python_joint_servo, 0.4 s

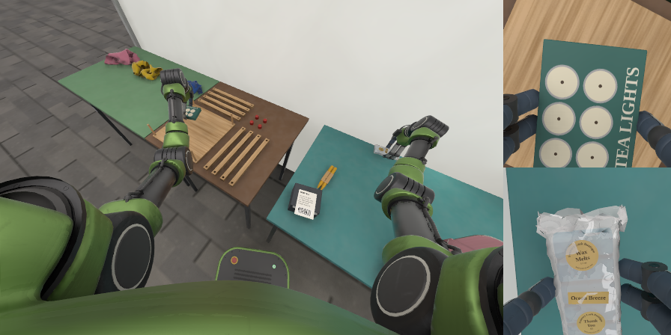R joints 33 52 45 12 -58 161, 708 -603 873, 0 0 -100, -96 30 -1, 47, tips 0 -32 145, 12 32 146, -12 32 146. L joints 16 49 64 4 -70 154, 772 446 955, 3 24 -97, 100 -9 0, 75, tips 0 47 146, 12 -45 147, -12 -45 147. Torso joints 558. Base. Camera 104 9 1549, 52 7 -85, 14 -99 0
right.servo_j([0.574, 0.901, 0.785, 0.208, -1.007, 2.818])
right.gripper.move(0.047)
right.move_thumb(0.000, -0.032, 0.145)
right.move_index(0.012, 0.032, 0.146)
right.move_middle(-0.012, 0.032, 0.146)
left.servo_j([0.284, 0.848, 1.110, 0.072, -1.222, 2.680])
left.gripper.move(0.075)
left.move_thumb(0.000, 0.047, 0.146)
left.move_index(0.012, -0.045, 0.147)
left.move_middle(-0.012, -0.045, 0.147)
torso.move(0.558)
base.move(0.000, 0.000, 0.000)

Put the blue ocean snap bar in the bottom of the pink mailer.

right.servo_j([0.488, 0.691, 1.182, 0.225, -1.217, 2.821])
right.gripper.move(0.032)
right.move_thumb(0.000, -0.023, 0.144)
right.move_index(0.012, 0.024, 0.145)
right.move_middle(-0.012, 0.026, 0.145)
left.servo_j([0.284, 0.848, 1.111, 0.072, -1.223, 2.681])
left.gripper.move(0.060)
left.move_thumb(0.000, 0.038, 0.145)
left.move_index(0.012, -0.038, 0.147)
left.move_middle(-0.012, -0.036, 0.147)
